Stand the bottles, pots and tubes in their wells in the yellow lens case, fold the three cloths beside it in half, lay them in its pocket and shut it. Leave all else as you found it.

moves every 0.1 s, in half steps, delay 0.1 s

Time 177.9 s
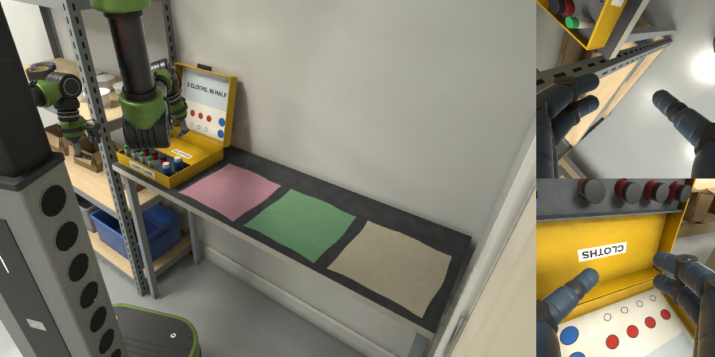C534 R418644548471585544420453539050t500466646i512533647m488533646e433595445 L356649520506588548489548413050t500534645i512468647m488468647e311590434

R540498499501542512500 L557488524500504500500
R542500495501542512500 L559492525500504500500
R543500493499542511500 L559494525500504500500
R544502491499542511500 L561498526500504500500
R543502489498542510500 L561500526500504500500
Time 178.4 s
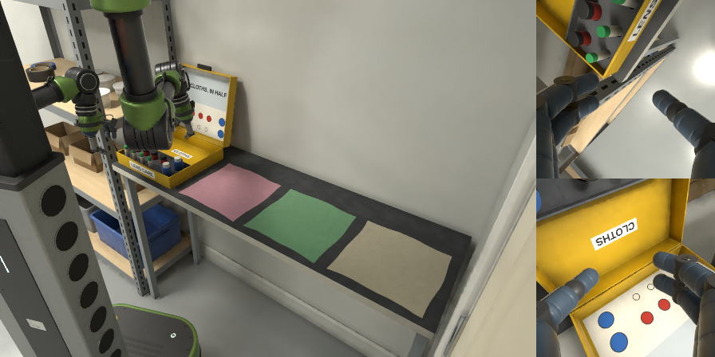C534 R427643548478583552439447559050t500466646i512533647m488533646e434595444 L368647526507588548487548413050t500534645i512468647m488468647e315593444

R543504487498542510500 L561504526501504498500
R542504484498540510500 L561504526501504498500
R544506481498542510500 L561504526501506498500
R543506478496542509500 L561502526
R542508475496542509500 L559502525500504500500
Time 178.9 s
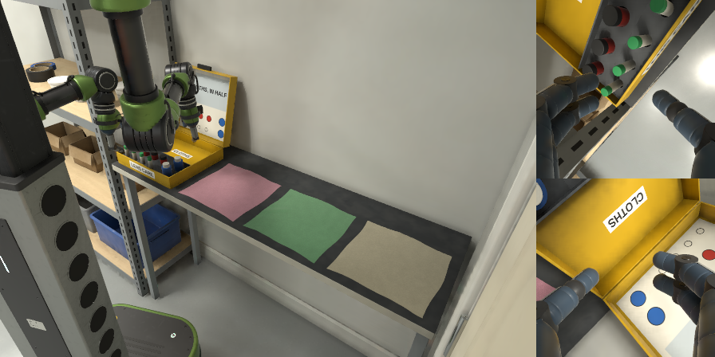C534 R436645546488582555463445574050t500466646i512533647m488533646e434595442 L380648531508588548485548414050t500534645i512468647m488468647e321595454

R541510473494542508500 L559502525500504500500
R540510470494540508500 L559502525500504500500
R540510470494540508500 L561502526500504500500
R539508467495540506500 L561502526500504500500
R537510466495542506500 L561502526501504498500
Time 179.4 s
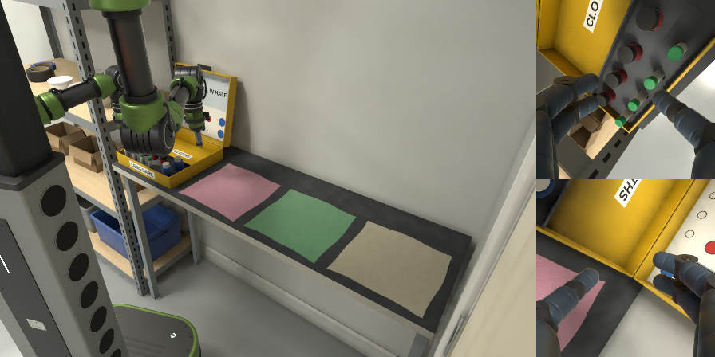C534 R445647540499584554489446584050t500466646i512533647m488533646e435595439 L393649537509588547482548414050t500534645i512468647m488468647e329595463

R535510466493540506500 L557502524501504498500
R531510466493536506500 L552502521501504498500
R528508469493532506500 L545502518500504500500
R521506474496526505500 L536502517
R515504481497520503500 L527500512
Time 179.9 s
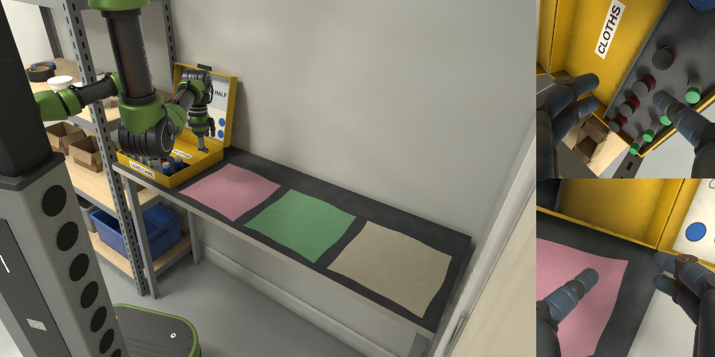C534 R452649534509587549513450586050t500466646i512533647m488533646e434595436 L404649542511587547480549415050t500534645i512468647m488468647e337594471

R509502484497512501500 L516500507
L510500502
hold
R499500497500502500500
L498498499
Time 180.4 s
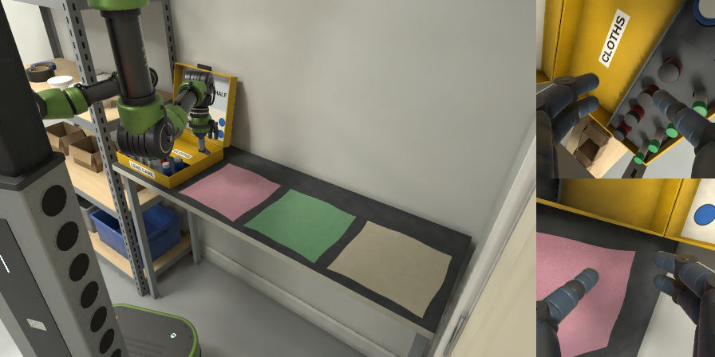C534 R454649532511587547520451585050t500466646i512533647m488533646e434595435 L407650543511587547480548415050t500534645i512468647m488468647e341593474

L498498499
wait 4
R496498498
hold
hold
R499498497
hold
hold
B500500497
